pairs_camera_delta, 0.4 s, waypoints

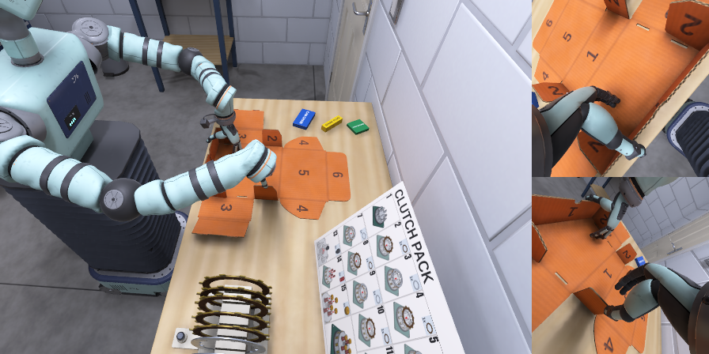R 1 5 832, 15 64 75, 9 -77 63, 32, tips 13 17 104, 18 61 105, 4 62 105. L -149 -96 993, -56 43 71, -80 -49 -33, 81, tips 13 6 103, 17 -89 104, 3 -90 105. Base. Camera 745, -1 -64 -77

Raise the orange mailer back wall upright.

R: position x=+0 y=+11 z=+16 rotation rx=+0.0 ry=-0.1 rz=+0.1 grip=-13 thumb thumb_x=+0 thumb_y=+6 thumb_z=+0 index index_x=+0 index_y=-6 index_z=+0 middle middle_x=+0 middle_y=-6 middle_z=+0 | L: position x=-1 y=+4 z=+6 rotation rx=+0.2 ry=-1.0 rz=+0.9 grip=-1 thumb thumb_x=+1 thumb_y=-1 thumb_z=+0 index index_x=+0 index_y=+0 index_z=+0 middle middle_x=-1 middle_y=-17 middle_z=-4 | base forward=+0 left=+0 turn_left=+0.0
